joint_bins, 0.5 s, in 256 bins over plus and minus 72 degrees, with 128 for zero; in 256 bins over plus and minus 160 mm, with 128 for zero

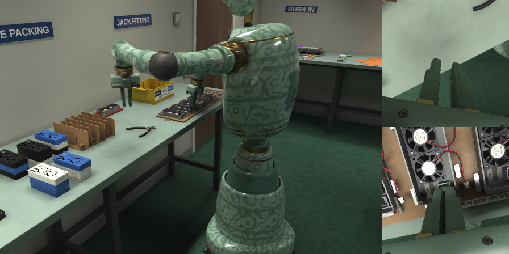R joints 86 28 -102 122 -152 102 69, 392 -87 51, 20 -4 -98, -5 -100 3, 3. L joints 110 75 -99 107 -123 110 -50, 442 410 193, 1 0 -100, -72 -70 -1, 13. Torso joints 302. Base. Camera -357 1397 607, 42 -82 -38, -89 -46 0

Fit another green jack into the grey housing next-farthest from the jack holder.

127 129 133 120 142 126 118 0 128 128 128 128 128 128 128 31 128 128 128 128
